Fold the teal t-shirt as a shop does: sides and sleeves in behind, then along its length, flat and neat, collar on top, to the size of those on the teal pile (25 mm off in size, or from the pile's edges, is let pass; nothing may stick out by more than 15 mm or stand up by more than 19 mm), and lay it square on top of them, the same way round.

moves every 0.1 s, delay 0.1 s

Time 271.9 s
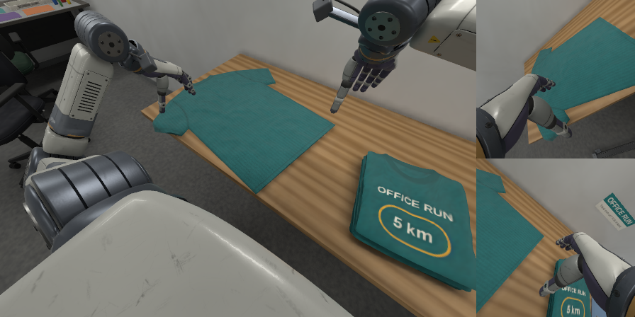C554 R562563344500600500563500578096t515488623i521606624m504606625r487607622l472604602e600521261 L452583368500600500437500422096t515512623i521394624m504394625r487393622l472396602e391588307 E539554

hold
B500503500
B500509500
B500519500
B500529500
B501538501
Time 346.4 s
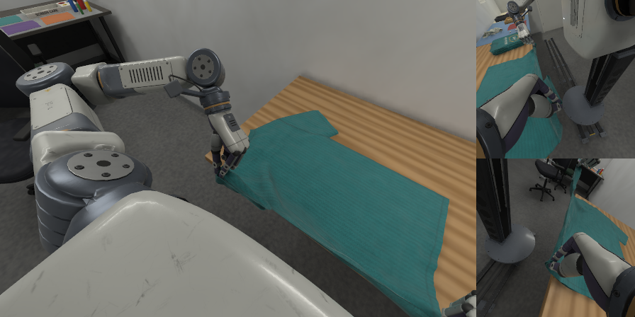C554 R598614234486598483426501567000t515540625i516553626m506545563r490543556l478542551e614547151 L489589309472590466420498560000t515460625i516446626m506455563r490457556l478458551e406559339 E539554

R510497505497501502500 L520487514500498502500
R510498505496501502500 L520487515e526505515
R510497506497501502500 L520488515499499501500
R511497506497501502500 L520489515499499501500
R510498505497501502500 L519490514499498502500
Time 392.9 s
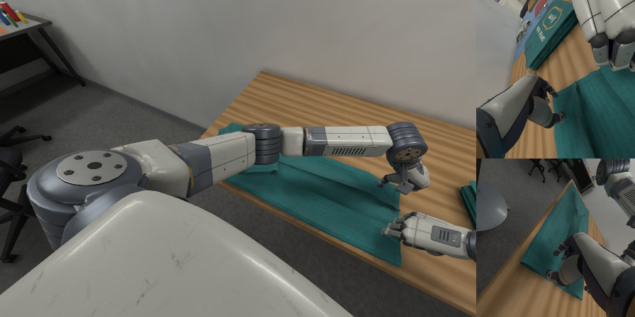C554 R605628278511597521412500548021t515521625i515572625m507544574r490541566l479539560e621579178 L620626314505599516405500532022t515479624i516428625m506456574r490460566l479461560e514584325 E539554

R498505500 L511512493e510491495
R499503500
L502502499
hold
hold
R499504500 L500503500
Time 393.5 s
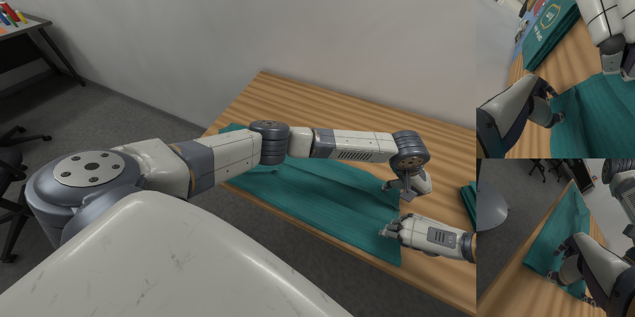C554 R604629278511597521412500548021t515521625i515572625m507544574r490541566l479539560e621579178 L623629313506599516405500532022t515479624i516428625m506456574r490460566l479461560e516582324 E539554

R499507501 L500507500e500499501
R498510501 L500510500e499497502
R498509502 L500509500e501496502
R498507501 L500507500e501497501
R499505500 L500505500e501497501
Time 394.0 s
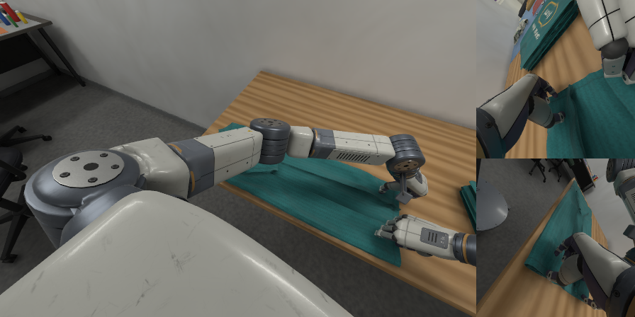C554 R604633278511597521412500548022t515521625i515572625m507544574r490541566l479539560e621581179 L623633313506599516405500532022t515479624i516428625m506456574r490460566l479461560e516581324 E539554

R500504499 L500504500e501496502
R500504500 L500504500e501496502
Li499500500
L500503501
hold
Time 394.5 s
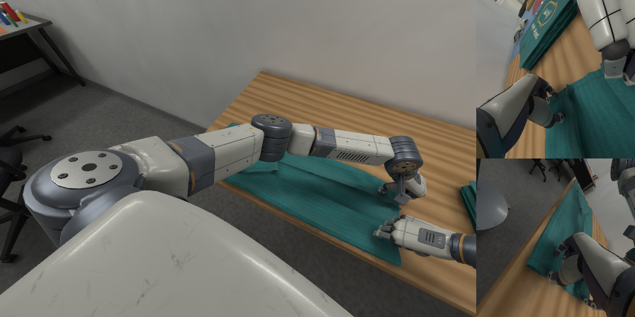C554 R604634279512597522412500548022t514521624i515572626m507544574r490541566l479539560e621581179 L623634313506599516405501532022t515479624i515428625m506456574r490460566l479461560e517579325 E539554

Ri499500501 Li500499500
Rt501500500
hold
Rt501506500i500493500 Lt500495500i500504500
R500503501t501505500 L499503501e500497502
R499503501t501505500i501492499 Le499494503
R498503501t501505500i501492499 L498503502t500496500i500504500
Rt501505500i501493500 L498503502t500496500i500504500
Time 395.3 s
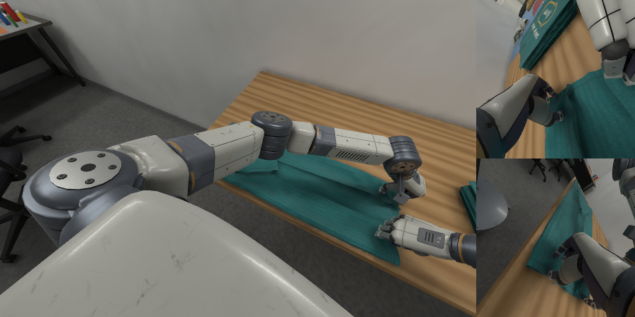C554 R603634279512597522412500548014t514524625i515564626m507544574r490541566l479539560e621581179 L622634313506598516405501532017t515475624i515430625m506456574r490460566l479461560e517578326 E539554

R498503501t501506500 L498503502t500496500i500505500
Rt502506500i501494500 L498503502t500495500i500505500
R498503501t501507499i501492499 L497503502i501506500
R498503501t501508499i501492499 Lt501495500i501506500
R498503501i501492499 L498503502t501495500i501506500e499497503
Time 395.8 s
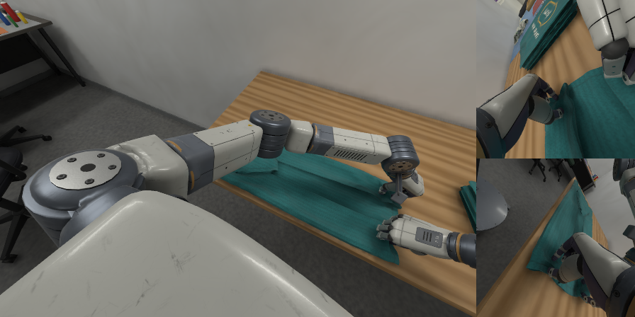C554 R602634279512597522412500548007t513529625i516558626m507544574r490541566l479539560e621582179 L622634313506598516405501532010t515470625i515434626m506456574r490460566l479461560e516578327 E539554

R498503501t502506500i501493499 L498503501t500495500i501507500
Rt502505500i501493499 L498503502t500494500i501508500
R499502501t502506500i501493498 L498504501t500494499i501508499
R498503502t503510498i502490497 L498504502t500494499i501509499
R498503502t504525491i504477490m500500498r500500497l500500498 L497504502t501494500i501509499
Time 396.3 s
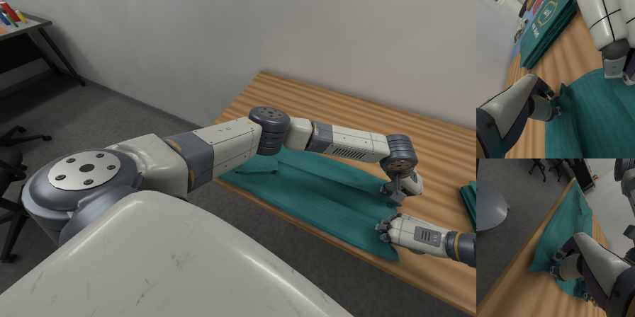C554 R602634280512597522412500548000t513532625i517550625m507544574r490541566l479539560e621582180 L621633314506598516405501532001t514465625i516441627m506456574r490460566l479461560e515577329 E539554

R498503501t506539481i507466479m500500497 Lt501494500i501504499
Rt507542478i508463475m500500497r500500497l501500497 L498504502t501493499
Ri508463475m500500497r500500497l501501497 Lt501491499i500502499
Rm500500497r500500497 Lt502488496i502514496
Rm500500497r500500497l500500498 Lt503474489i505528488m500500497r500499498l500500498
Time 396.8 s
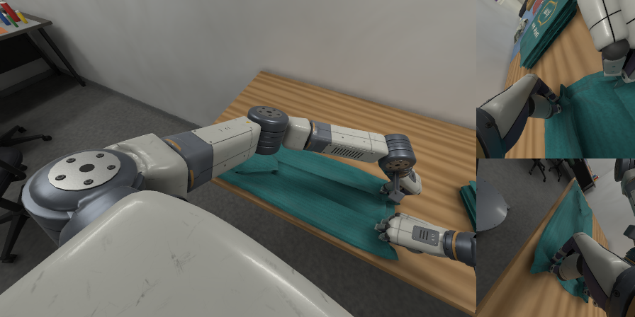C554 R601634280512597522412500548000t513535625i517549625m507544569r490540561l479540556e621582180 L620633314506599516405501532000t514462626i516444627m506456574r490460566l479461560e515577329 E539554

R499501501m500500497r500500497l500500498 L499502501t506461479i509540477r500500497
R499498501m500500497l500500498 L498499501t506458476i509542474m500500497l500500497
R498495502m500500497r500501497l500501498 L498496501t506458477m500500497r500500497
R498493502m500500497l500501498 L498494501m500500497r500500497l501500498
R497491502t507541479 L497491502m500500497r500500497l501499498
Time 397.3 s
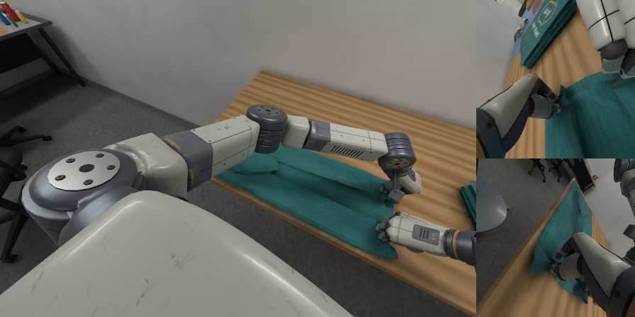C554 R600632280511597521412500548000t513535625i517549625m507544565r490541557l478541552e621582180 L619632314506599516405500532000t514461625i516445626m506456569r490460562l479461556e513576330 E539554

R495488502500500499500m500501498r500501499l500501499 L495488502500500499500m500500497r500500497l500499498
R494487503499500498500l500501499 L494487503m500500497l500500498
R494487503 L493487504499500499500m500500497r500499497l500500498
R494487503499500499500r499501499 L493486504499500499500m500500497l500499498
R494486503499500499500 L493486504499500498500l500499498
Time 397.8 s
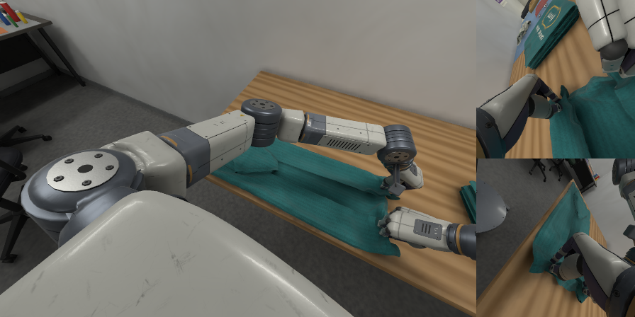C554 R598626281513597520412502548000t513535625i517550625m507545563r490542556l478542551e622581182 L616626316507599515405502532000t514461625i516445627m506456565r491459558l479460553e510574334 E539554

R495489503 L494489503m500499498r499499499
R497494502500500499500 Ll500499499
Lr499499499
Lr500499499
Lr500498499
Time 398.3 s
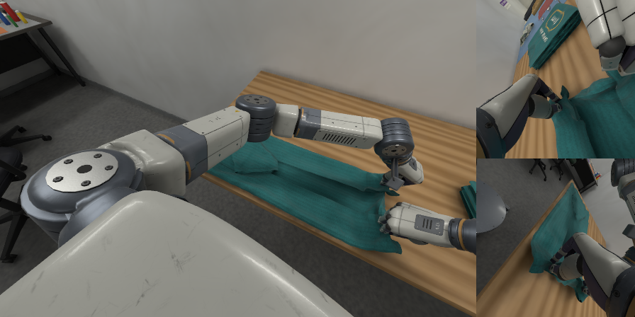C554 R596623282515597520412503548000t513535625i517550625m507545563r490542556l478542551e622580184 L615623317509598515405504532000t514461625i516445627m506455563r490458556l478458551e508574336 E539554

hold
hold
hold
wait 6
R493492504499500499500 L493492504499500499500
R486483507499500498500 L486483508499500498500
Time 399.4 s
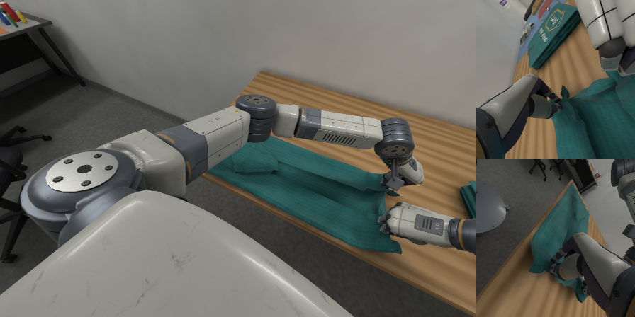C554 R595622283515597520412504548000t513535625i517550625m507545563r490542556l478542551e622581185 L614622317509599515405504532000t514461625i516445627m506455563r490457556l478458551e507573337 E539554

R481478510499499497500 L482478511498500497500
R481478510499500497500 L481478511
R481479510498500498500 L482478510498500498500
R482479509498500498500 L482478510499500498500
R482478509498500497500e504494525 L482478510499500497500e479490514
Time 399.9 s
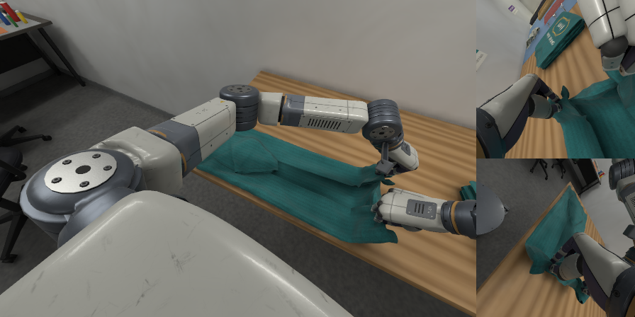C554 R586612287519597517412509547000t513535625i517550625m507545563r490542556l478542551e624580195 L605611322513598512405509531000t514461625i516445627m506455563r490457556l478458551e496571345 E539554

R482478510499500497500 L482479510498500497500
R481478510499500498500 L482478510
R481479510498500498500 L482479510498500498500
R482479510498500497500 L482478510499500498500
R482479510 L481479510499500498500
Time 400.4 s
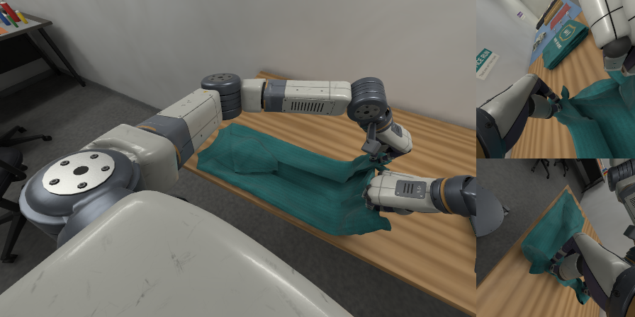C554 R577601292524596515413514547000t513535625i517549625m507545563r490542556l478542551e625578209 L596601327518598510406514531000t514461625i516445627m506455563r490457556l478458551e486567350 E539554

R481479510499500498500 L481479511499500497500
R481479510499500498500 L481480511498500497500
R480479511499500497500 L481479510498500498500
R480480511498500497500 L480480510498500498500
R480480511498500497500 L480480511499501498500
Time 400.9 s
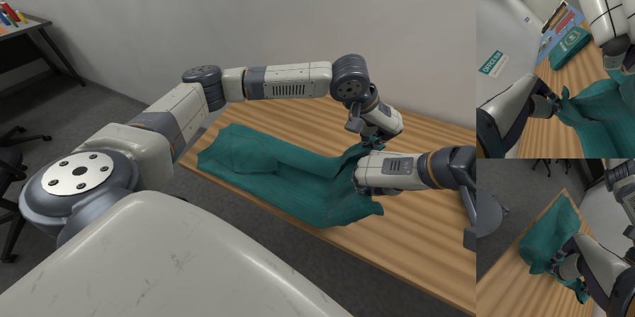C554 R568591297528595513414519547000t513535625i517549625m507545563r490542556l478542551e623573225 L587590332522597508407519530000t514461625i516445627m506455563r490457556l478458551e475564354 E539554

R480480510 L480480511499501498500
R480479510499500498500 L481479511499500497500
R481480510499500497500 L481480511498500497500
R480480511499500497500 L480480510498500498500e477491504
R480480511499500497500 L480480511498500498500
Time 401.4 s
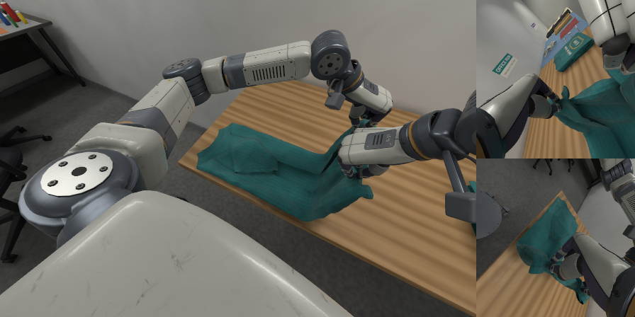C554 R558580302532594511415524546000t513535625i517549625m507545563r490542556l478542551e619565241 L577580337527596505408524530000t514460625i516445627m506455563r490457556l478458551e464561356 E539554

R480479511498500498500 L480479510499500498500
R480479510498500498500 L480480511498500498500
R480481511499499498500 L480481511498500498500
R480484511499500497500 L480484511498500497500
R480487511499500497500 L480487511
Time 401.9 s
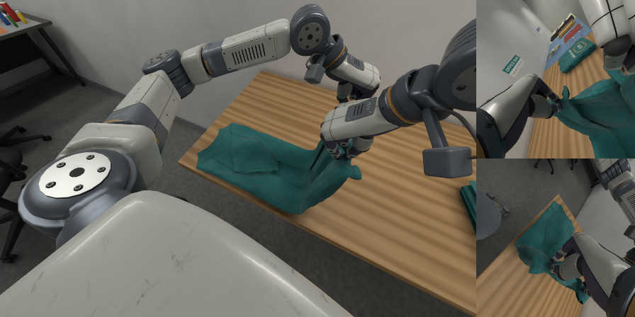C554 R549571308536593508416529545000t513535625i517549625m507545563r490542556l478542551e612556254 L567570342530595503409528529000t514460625i516445627m506455563r490457556l478458551e454558357 E539554

R480490511499500498500e486478518 L480490511499500498500
R480493511499500498500e489472513 L480493511499500498500e488500498
R480495511499500498500e489469511 L480495511499500498500e476501497
R479496511499500498500e488472511 L480496511499500497500
R480496510499500498500e486479512 L480497510
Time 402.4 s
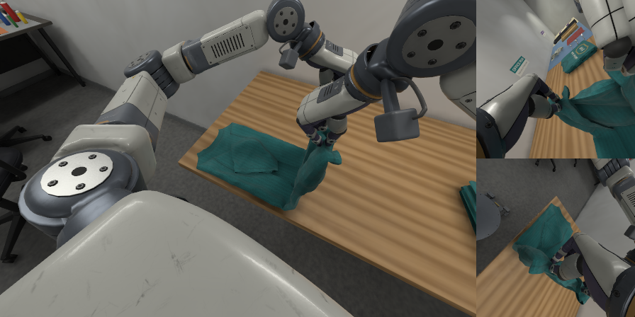C554 R538567313540592506417533545000t513535625i517549625m507545563r490542556l478542551e605543262 L557567348534594501410532529000t514460625i516445627m506455563r490457556l478458551e443559355 E539554

R487497506 L487498506499500499500
R495499503 L495499503
hold
hold
hold
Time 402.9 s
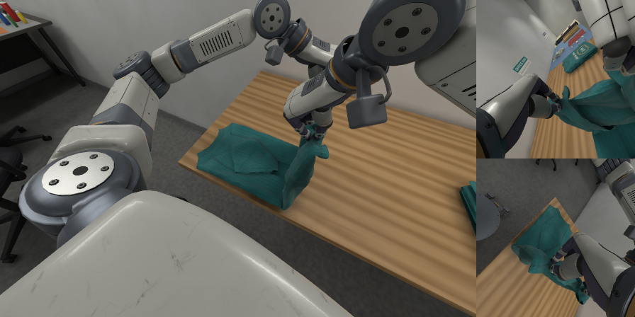C554 R535567315541591506417534545000t513535625i517549625m507545563r490542556l478542551e602540264 L554566350535594500410533529000t514460625i516444627m506455563r490457556l478458551e440559355 E539554

hold
hold
hold
hold
hold
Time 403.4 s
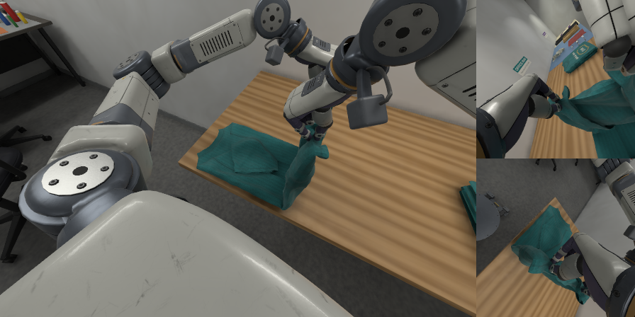C554 R535567315541591506417534545000t513535625i517549625m507545563r490542556l478542551e602540264 L554566350535594500410533529000t514460625i516444627m506455563r490457556l478458551e440559355 E539554

hold
hold
hold
hold
hold
hold
Li509543474
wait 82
R501500499 L501500499 B500501501
R503500498 L503500498500501500500 B500501503
R505500497500501500500 L506500497 B500502504
R507500497 L509500495500502500500 B500502506
R509500496500502500500 L511500494 B499503508
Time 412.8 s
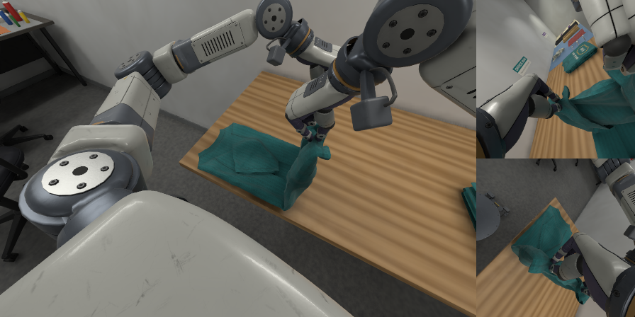C554 R537567314541591506418534545000t513535625i517550625m507545563r490542556l478542551e604541263 L556566349535594500410533530000t514460625i516444627m506455563r490457556l478458551e442559355 E539554

R510500494500502500500 L512500493500502499500 B499504510
R511499493500503500500 L514499491500502499500 B500505511
R513500493500503500500 L516500491500503500500 B500506512
R515500492499503500500 L519500490500503500500 B499506514
R517500489499503500500 L521500488500503500500 B498507516
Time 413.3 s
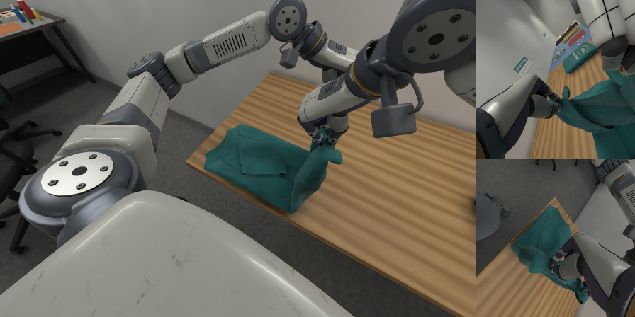C554 R542567311541591504420534549000t513535625i517550625m507545563r490542556l478542551e608541259 L563566345535594499412534533000t514460625i516444627m506455563r490457556l478458551e449560356 E539554

R517499488500504500500 L522499485500504500500 B499507517
R518500487500504500500 L522499484500504500500 B500508518
R520501488500504500500 L525501484500504500500e525497500 B499508519
R521501486500504500500 L526501482500504500500e528497499 B499509520
R520499483500505500500 L526499480500505500500e529498498 B500510521
